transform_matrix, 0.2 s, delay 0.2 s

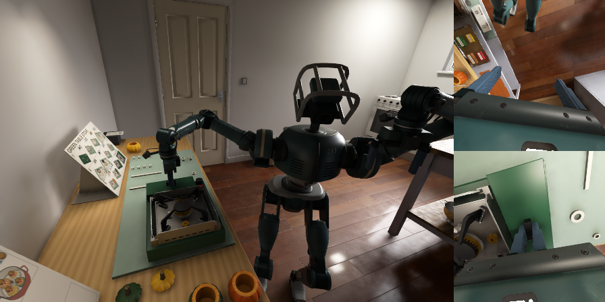R 242 -590 124, 0 0 -100, -86 -50 0, 13. L 309 171 327, 0 0 -100, 0 100 0, 110. Base. Camera 932 -230 618, -90 -15 -42, -18 98 2
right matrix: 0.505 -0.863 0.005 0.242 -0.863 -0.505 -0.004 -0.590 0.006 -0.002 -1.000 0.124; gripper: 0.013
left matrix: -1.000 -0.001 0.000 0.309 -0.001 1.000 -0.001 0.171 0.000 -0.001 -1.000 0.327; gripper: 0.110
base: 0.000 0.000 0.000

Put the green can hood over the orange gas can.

right matrix: 0.505 -0.863 -0.001 0.241 -0.863 -0.505 0.007 -0.590 -0.007 -0.002 -1.000 0.119; gripper: 0.000
